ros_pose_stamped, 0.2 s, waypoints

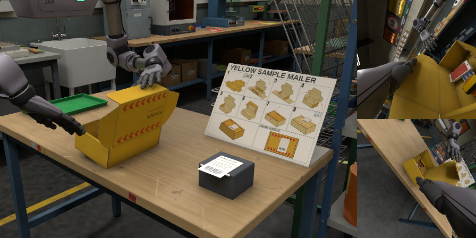R 437 -301 942, 28 -13 -95, -12 98 -17, 29, tips 56 104 74, 30 143 97, 5 153 102, -20 145 98, -44 122 85. L 402 113 975, 50 -21 -84, -41 80 -44, 30, tips 55 -103 75, 30 -141 100, 5 -155 100, -20 -145 98, -44 -122 85. Base. Camera 1326 -710 1342, -65 68 -33, 72 70 0
right_pose: {position: {x: 0.4370, y: -0.3009, z: 0.9424}, orientation: {x: -0.073, y: 0.985, z: -0.076, w: 0.136}}
right_gripper: {position: 0.0294}
right_thumb: {thumb_x: 0.0558, thumb_y: 0.1037, thumb_z: 0.0740}
right_index: {index_x: 0.0303, index_y: 0.1434, index_z: 0.0967}
right_middle: {middle_x: 0.0050, middle_y: 0.1528, middle_z: 0.1025}
right_ring: {ring_x: -0.0201, ring_y: 0.1447, ring_z: 0.0977}
right_little: {little_x: -0.0442, little_y: 0.1218, little_z: 0.0853}
left_pose: {position: {x: 0.4019, y: 0.1130, z: 0.9753}, orientation: {x: -0.261, y: 0.924, z: -0.174, w: 0.219}}
left_gripper: {position: 0.0296}
left_thumb: {thumb_x: 0.0554, thumb_y: -0.1035, thumb_z: 0.0748}
left_index: {index_x: 0.0300, index_y: -0.1410, index_z: 0.1001}
left_middle: {middle_x: 0.0050, middle_y: -0.1552, middle_z: 0.1001}
left_ring: {ring_x: -0.0201, ring_y: -0.1447, ring_z: 0.0975}
left_little: {little_x: -0.0443, little_y: -0.1220, little_z: 0.0854}
base: {forward: 0.0000, left: 0.0000, turn_left: 0.000}

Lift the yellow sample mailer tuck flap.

right_pose: {position: {x: 0.4346, y: -0.3111, z: 0.9583}, orientation: {x: -0.070, y: 0.986, z: -0.075, w: 0.135}}
right_gripper: {position: 0.0292}
right_index: {index_x: 0.0303, index_y: 0.1435, index_z: 0.0966}
right_middle: {middle_x: 0.0050, middle_y: 0.1530, middle_z: 0.1023}
right_ring: {ring_x: -0.0203, ring_y: 0.1448, ring_z: 0.0976}
right_little: {little_x: -0.0439, little_y: 0.1214, little_z: 0.0857}
left_pose: {position: {x: 0.3954, y: 0.1124, z: 0.9723}, orientation: {x: -0.260, y: 0.924, z: -0.180, w: 0.214}}
left_gripper: {position: 0.0251}
left_thumb: {thumb_x: 0.0552, thumb_y: -0.1036, thumb_z: 0.0747}
left_index: {index_x: 0.0301, index_y: -0.1430, index_z: 0.0971}
left_middle: {middle_x: 0.0050, middle_y: -0.1480, middle_z: 0.1081}
left_ring: {ring_x: -0.0203, ring_y: -0.1447, ring_z: 0.0976}
left_little: {little_x: -0.0441, little_y: -0.1221, little_z: 0.0854}
base: {forward: -0.0004, left: 0.0001, turn_left: 0.000}
